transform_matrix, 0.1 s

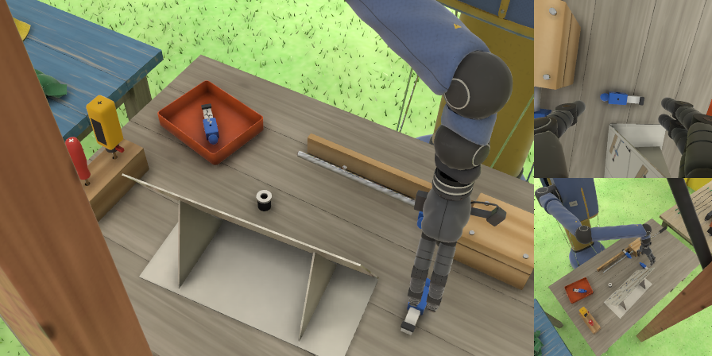R 833 276 121, 14 10 -99, 94 29 16, 124, tips 0 -74 176, 15 73 178, -15 72 178. Camera 1431 460 1043, -47 -44 -76, -65 76 -4
matrix: -0.300 0.944 0.137 0.833 0.953 0.289 0.096 0.276 0.051 0.159 -0.986 0.121; gripper: 0.124; thumb: 0.000 -0.074 0.176; index: 0.015 0.073 0.178; middle: -0.015 0.072 0.178

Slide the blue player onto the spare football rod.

matrix: -0.263 0.965 0.022 0.834 0.965 0.263 0.007 0.279 0.001 0.023 -1.000 0.098
